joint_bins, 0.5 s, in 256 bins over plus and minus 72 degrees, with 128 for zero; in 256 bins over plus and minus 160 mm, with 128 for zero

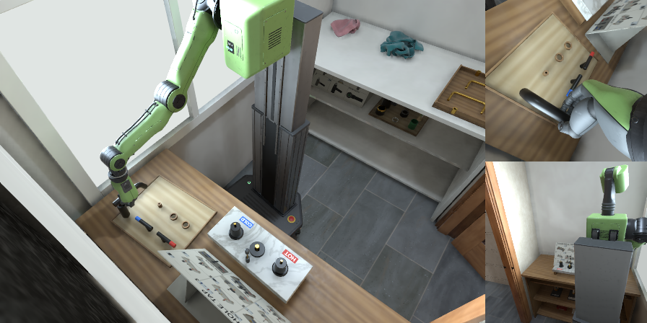R joints 43 -6 36 -68 -97, 625 -120 123, 27 -51 -82, -4 84 -54, 16, tips 15 32 124, 24 62 125, 6 64 125, -10 40 59. Torso joints 932. Camera 708 692 1160, -40 -47 -79, -73 68 -3

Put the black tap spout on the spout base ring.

116 128 174 98 137 3 128 127 129 128 128 128 128 128 128 127 129 127 128
